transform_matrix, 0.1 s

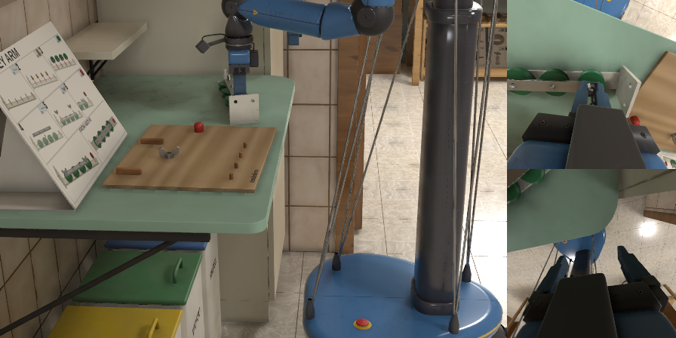R 271 -177 131, 0 0 -100, -4 -100 0, 94. L 392 121 46, 0 0 -100, -10 100 0, 17. Base. Camera 176 1997 597, 9 -93 -36, -100 -9 -2
right matrix: 0.999 -0.039 -0.003 0.271 -0.039 -0.999 0.001 -0.177 -0.003 -0.001 -1.000 0.131; gripper: 0.094
left matrix: -0.995 -0.096 0.000 0.392 -0.096 0.995 0.005 0.121 -0.001 0.005 -1.000 0.046; gripper: 0.017
base: 0.000 0.000 0.000

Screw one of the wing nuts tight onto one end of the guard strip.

right matrix: 0.999 -0.039 -0.003 0.272 -0.039 -0.999 0.001 -0.177 -0.003 -0.001 -1.000 0.130
left matrix: -0.995 0.096 0.001 0.393 0.096 0.995 0.005 0.121 -0.001 0.005 -1.000 0.045; gripper: 0.052
